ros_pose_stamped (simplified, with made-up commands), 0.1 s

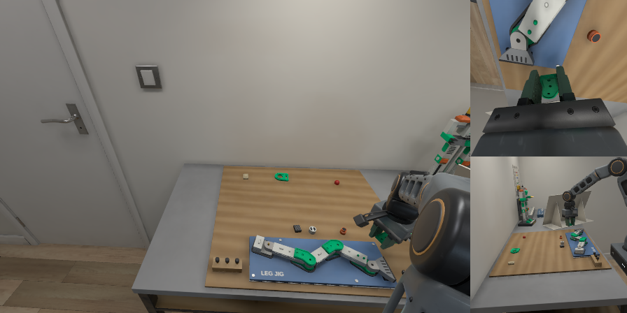R 420 -220 90, 0 0 -100, 92 39 0, 28. Base. Camera 28 172 622, 82 6 -57, 7 -100 0
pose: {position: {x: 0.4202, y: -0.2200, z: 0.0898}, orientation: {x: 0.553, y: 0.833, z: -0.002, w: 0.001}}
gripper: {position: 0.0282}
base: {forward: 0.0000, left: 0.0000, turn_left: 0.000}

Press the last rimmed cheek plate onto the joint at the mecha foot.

pose: {position: {x: 0.4088, y: -0.1948, z: 0.0886}, orientation: {x: 0.684, y: 0.729, z: 0.000, w: -0.001}}
gripper: {position: 0.0001}
